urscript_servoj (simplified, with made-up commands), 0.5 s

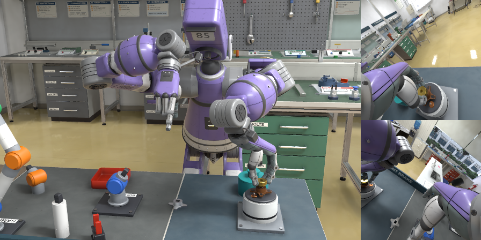R joints 139 36 -75 110 74 -97 70, 530 -80 251, 0 0 -100, 100 0 0, 72, tips 15 -12 123, 15 105 124, 6 44 75, -10 40 66. L joints 140 6 -123 45 112 -116 161, 593 165 114, 0 0 -100, 66 -75 0, 21, tips 14 -29 124, 24 -64 125, 6 -65 125, -11 -43 56. Torso joints 305. Base. Camera 1545 90 558, -95 -14 -29, -14 99 -1
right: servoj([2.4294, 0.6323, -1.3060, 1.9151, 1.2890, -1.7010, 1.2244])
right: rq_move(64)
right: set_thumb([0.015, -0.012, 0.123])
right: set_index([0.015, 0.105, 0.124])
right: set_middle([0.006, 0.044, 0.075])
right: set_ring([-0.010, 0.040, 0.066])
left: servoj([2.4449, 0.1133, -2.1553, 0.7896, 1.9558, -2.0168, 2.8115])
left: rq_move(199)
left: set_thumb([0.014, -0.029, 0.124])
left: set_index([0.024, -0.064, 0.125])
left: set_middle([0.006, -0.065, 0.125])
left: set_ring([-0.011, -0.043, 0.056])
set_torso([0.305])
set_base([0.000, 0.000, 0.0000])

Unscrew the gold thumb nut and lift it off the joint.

right: set_index([0.015, 0.106, 0.124])
right: set_ring([-0.010, 0.041, 0.066])
left: servoj([2.4428, 0.1133, -2.1515, 0.7848, 1.9569, -2.0179, 2.8063])
left: rq_move(197)
left: set_thumb([0.015, -0.028, 0.124])
left: set_index([0.024, -0.066, 0.126])
left: set_middle([0.006, -0.066, 0.126])
left: set_ring([-0.011, -0.044, 0.056])
